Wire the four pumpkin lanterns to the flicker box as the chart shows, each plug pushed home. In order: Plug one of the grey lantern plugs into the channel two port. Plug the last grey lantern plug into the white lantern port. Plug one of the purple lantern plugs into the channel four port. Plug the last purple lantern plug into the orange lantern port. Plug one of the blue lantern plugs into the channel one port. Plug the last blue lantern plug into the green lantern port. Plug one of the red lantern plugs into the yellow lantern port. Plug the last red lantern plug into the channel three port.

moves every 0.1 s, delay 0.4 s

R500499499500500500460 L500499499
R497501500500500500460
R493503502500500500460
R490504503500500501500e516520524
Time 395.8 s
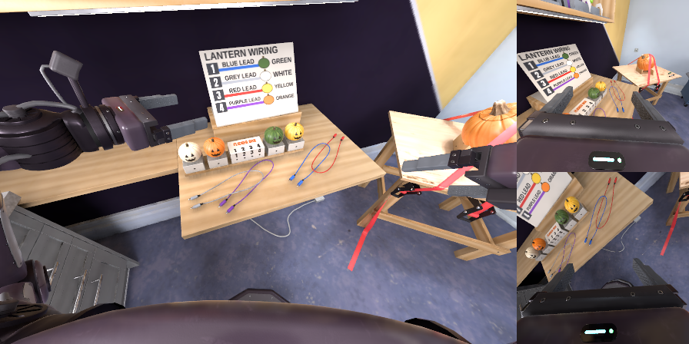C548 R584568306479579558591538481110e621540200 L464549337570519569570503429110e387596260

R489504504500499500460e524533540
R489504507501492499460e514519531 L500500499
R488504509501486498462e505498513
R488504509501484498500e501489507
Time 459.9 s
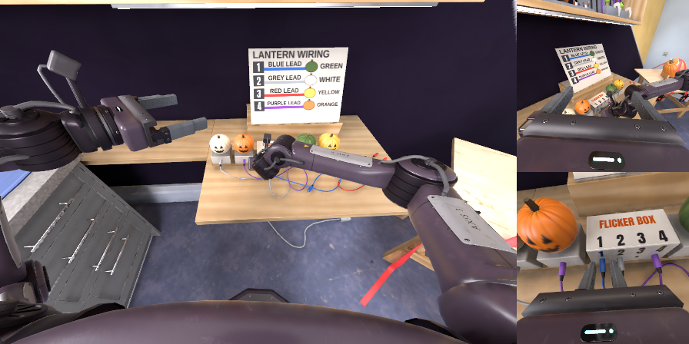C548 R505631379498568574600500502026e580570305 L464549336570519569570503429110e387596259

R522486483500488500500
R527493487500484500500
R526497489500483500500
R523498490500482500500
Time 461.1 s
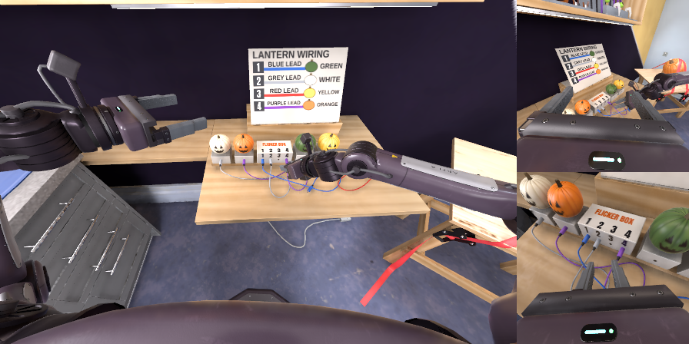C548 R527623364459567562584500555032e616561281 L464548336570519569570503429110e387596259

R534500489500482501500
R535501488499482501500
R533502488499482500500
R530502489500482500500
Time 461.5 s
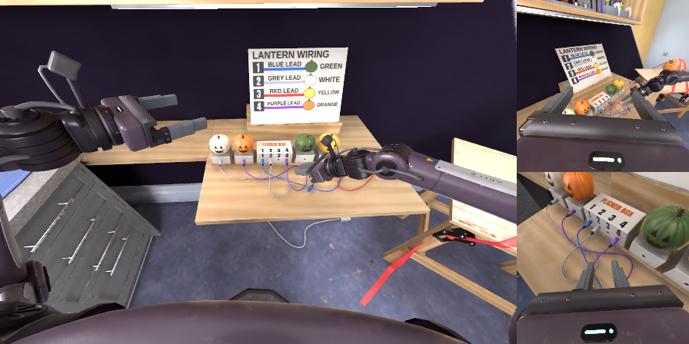C548 R542623360443567547563499578032e625557268 L464549336570519569570503429110e387596259

R527502490500482500500
R524502490500482500500
R521502491500482500500
R519503491500482500500
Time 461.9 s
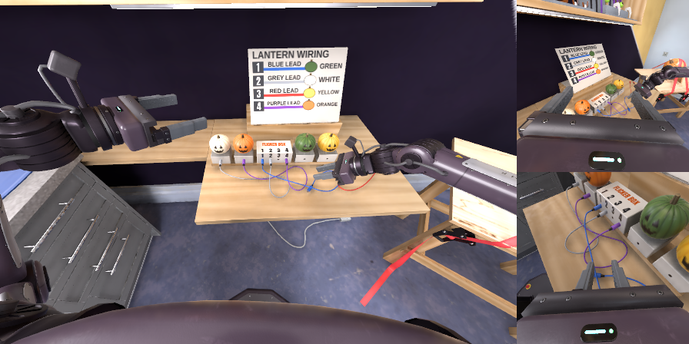C548 R557624355432567529539500592032e627556264 L464548336570519569570503429110e387596259

R520506491500483500500
R519509491500485500500
R511511494500491499500
R503512496500496499500
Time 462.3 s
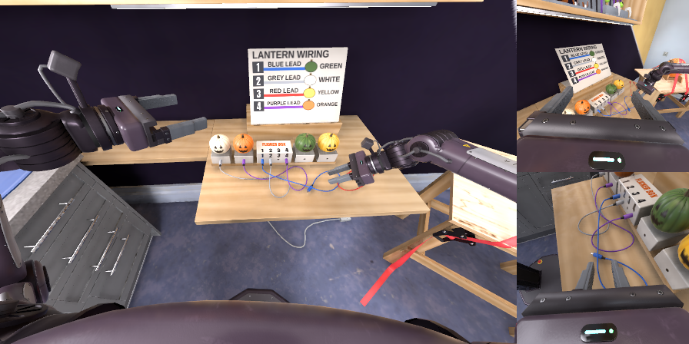C548 R566625352426567512516500599032e625554267 L464548336570519569570503429110e386596259

R499508497
hold
hold
hold
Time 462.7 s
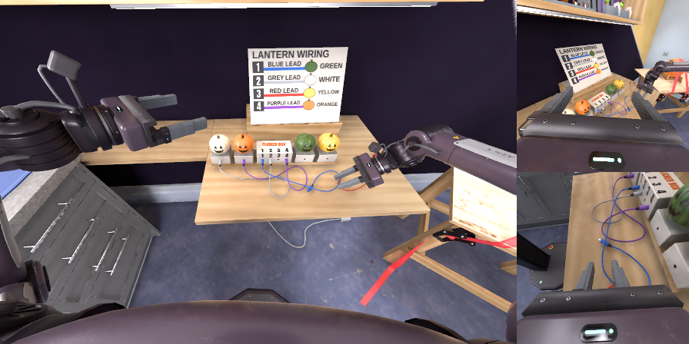C548 R572630349425567498498500600032e620553276 L464548336570519569570503429110e386596259

hold
hold
R499499499
hold
R499499499
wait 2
R491503498
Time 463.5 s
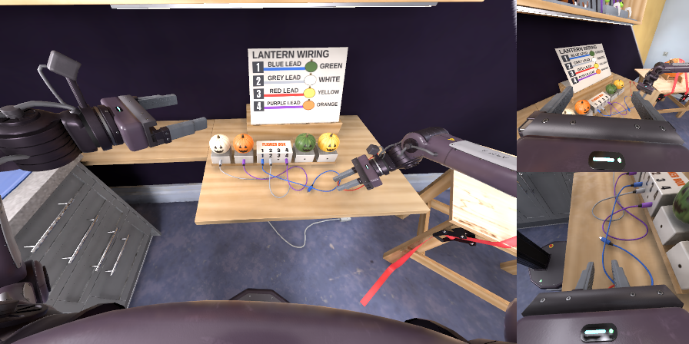C548 R572631349426567498498500600032e620553276 L464548336570519569570503429110e387596259

R482507497
R477511496
R476513497
R482514498
R490514496
R496510488
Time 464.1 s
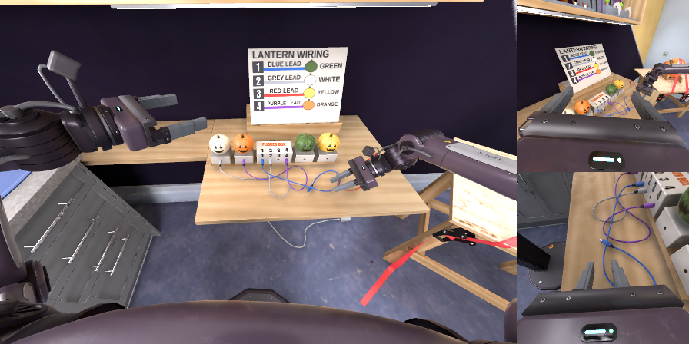C548 R567633348426567498498500600032e620555276 L464548336570519569570503429110e386596259

R497503480
R498500475
R498499474
R498497475
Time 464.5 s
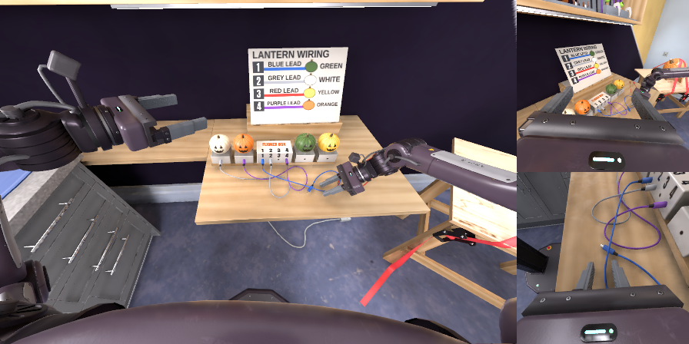C548 R560639347426567498497500600032e619558277 L464549336570519569570503429110e387596259

R499493480
R502484494500498500500
R504477509500496500500
R503482523499491500500
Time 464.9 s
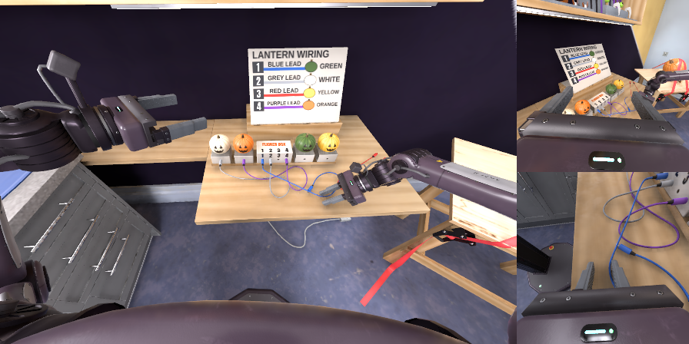C548 R559640338426567499498500600032e624558269 L464548336570519569570503429110e387596259

R500491533499486500500e468488556
R497496536500484500500e456483563
R498496535500484500500e446481561
R499496526500488500500e452486544
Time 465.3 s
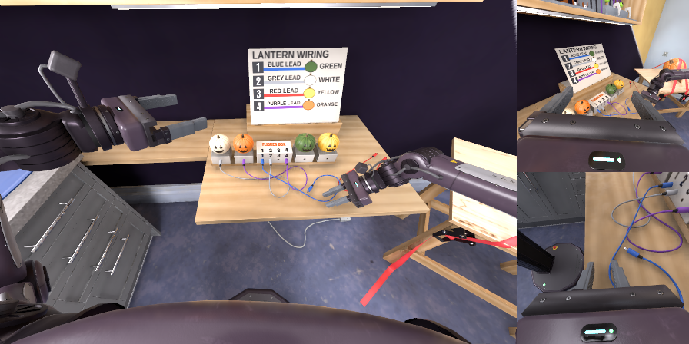C548 R560633337426567495493500600032e623555272 L464548337570519569570503429110e386596260

R500496517501492499500e466493527
R500498507501496500500e482499513
hold
hold
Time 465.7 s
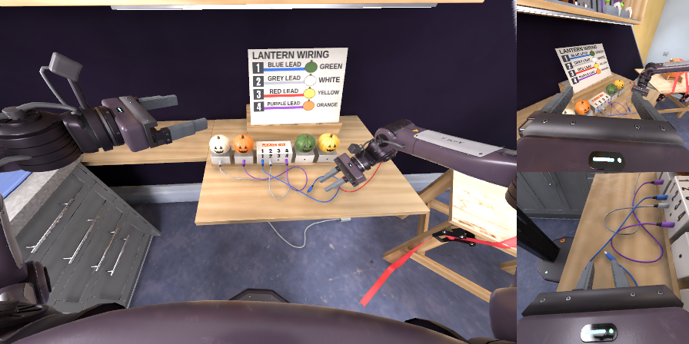C548 R560632351429566477470501595032e603548294 L464549336570519569570503429110e387596259

hold
R494503496
R487507493500500499500
R482510491
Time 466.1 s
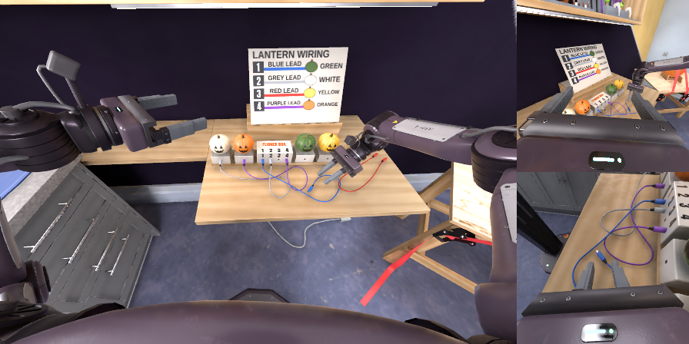C548 R560631355430567474465500594032e599547297 L464548336570519569570503429110e387596259

R481512490
R486512492
R491511495
R495510497
